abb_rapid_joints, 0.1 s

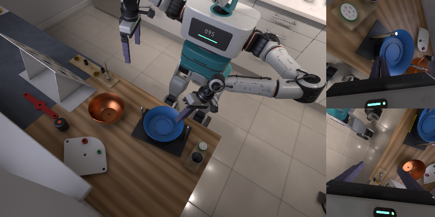R joints 135 57 -110 111 -61 100 -56, 380 -270 1049, 0 0 -100, 95 31 0, 128. L joints 106 39 -111 118 73 -54 -40, 487 73 885, 40 -29 -87, 70 -52 49, 4. Torso joints 299. Base. Camera 921 181 1647, -49 -22 -84, -53 84 8
T_ROB_R: MoveAbsJ [135.0,57.1,-109.6,110.7,-61.2,99.5,-55.9], vmax, fine, tool0;
T_ROB_R: g_MoveTo 128.0;
T_ROB_L: MoveAbsJ [106.5,39.4,-111.3,118.3,73.4,-53.5,-40.5], vmax, fine, tool0;
T_ROB_L: g_MoveTo 3.9;
Set_torso [298.8];
Set_base [0.0,0.0,0.0];

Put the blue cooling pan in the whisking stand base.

T_ROB_L: MoveAbsJ [103.1,39.0,-113.0,118.0,68.1,-51.6,-38.2], vmax, fine, tool0;
T_ROB_L: g_MoveTo 0.0;
